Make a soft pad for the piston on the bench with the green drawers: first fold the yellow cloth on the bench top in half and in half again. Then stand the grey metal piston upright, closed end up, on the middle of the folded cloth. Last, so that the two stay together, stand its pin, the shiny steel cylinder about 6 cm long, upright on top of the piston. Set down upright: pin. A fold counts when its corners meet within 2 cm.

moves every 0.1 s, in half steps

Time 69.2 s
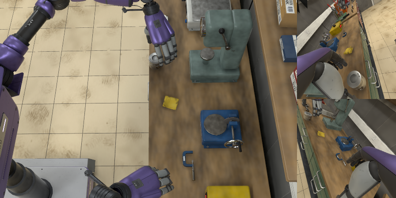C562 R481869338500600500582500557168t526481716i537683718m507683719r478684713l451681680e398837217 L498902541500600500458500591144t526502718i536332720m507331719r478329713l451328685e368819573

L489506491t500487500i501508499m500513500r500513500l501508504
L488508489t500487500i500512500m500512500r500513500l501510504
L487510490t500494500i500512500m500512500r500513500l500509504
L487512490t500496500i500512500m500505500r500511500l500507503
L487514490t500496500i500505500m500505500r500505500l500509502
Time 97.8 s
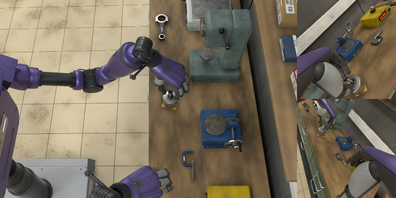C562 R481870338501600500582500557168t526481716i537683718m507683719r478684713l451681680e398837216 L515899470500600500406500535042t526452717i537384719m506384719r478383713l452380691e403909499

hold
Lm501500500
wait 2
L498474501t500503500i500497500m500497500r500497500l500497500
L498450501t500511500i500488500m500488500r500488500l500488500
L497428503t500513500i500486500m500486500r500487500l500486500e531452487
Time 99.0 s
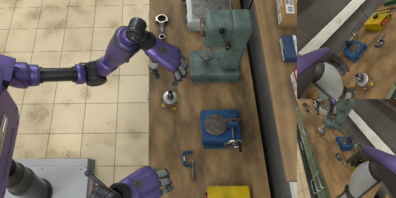C562 R481870338500600500582500557168t526481716i537683718m507683719r478684713l451681680e398837216 L509877483501600500406501535070t526466717i537370719m507370719r478369713l452366691e409898504

L465476561e488482557
L475486545
L487492522
L494498505
hold
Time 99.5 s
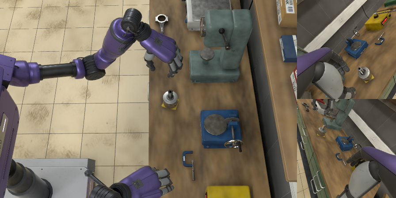C562 R481870338500600500582500557168t526481716i537683718m507683719r478684713l451681680e398836216 L505874491500600499406501535070t526466717i537370719m507370719r478369713l452366691e406896513

hold
hold
hold
hold
hold
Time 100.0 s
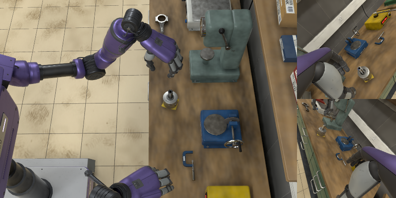C562 R481870338501600500582500557168t526481716i537683718m507683719r478684713l451681680e398836216 L505874491500600500406500535070t526466717i537370719m507370719r478369713l452366691e406895513

hold
hold
hold
hold
hold
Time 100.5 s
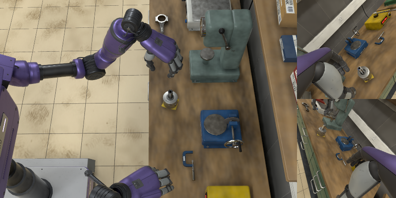C562 R481870338501600500582500557168t526481716i537683718m507683719r478684713l451681680e398836216 L505874491500600500406500535070t526466717i537370719m507370719r478369713l452366691e406895513

done
